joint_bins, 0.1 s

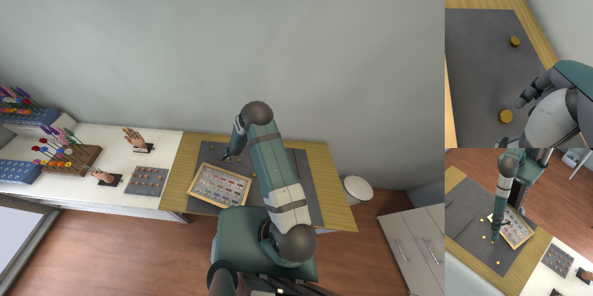R joints -22 60 107 -13 -4, 518 198 86, -16 -11 -98, 89 41 -19, 30, tips 15 15 125, 15 76 125, 6 44 75. Torso joints 807. Base. Camera 11 181 967, 56 6 -83, 11 -99 0

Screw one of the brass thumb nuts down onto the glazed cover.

128 137 126 109 110 66 128 124 128 128 127 128 128 128 127 128 128 128 128
